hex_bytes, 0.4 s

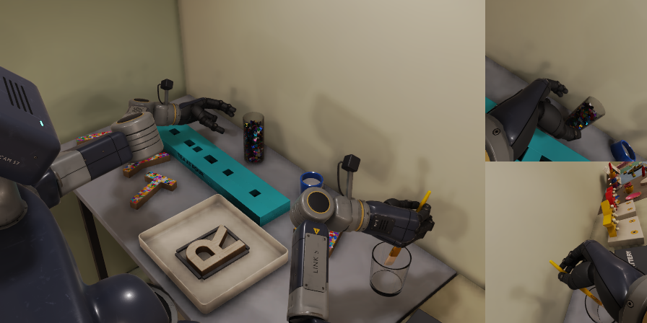R 331 719 804, 67 35 66, 71 -1 -71, 4, tips 16 36 125, 21 55 126, 4 54 125, -12 51 122, -28 50 109. L -68 808 1288, 89 38 -25, -27 0 -96, 84, tips 15 2 124, 24 -96 126, 6 -96 125, -10 -40 66, -21 -39 59. Base. Camera 926, -1 59 80, 100 2 0

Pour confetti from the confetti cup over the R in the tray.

66881B8EE825709861FFF800800800800800800800800800800800800800800800800800800800800800214800800800800800800800800800800800800800800800800800800
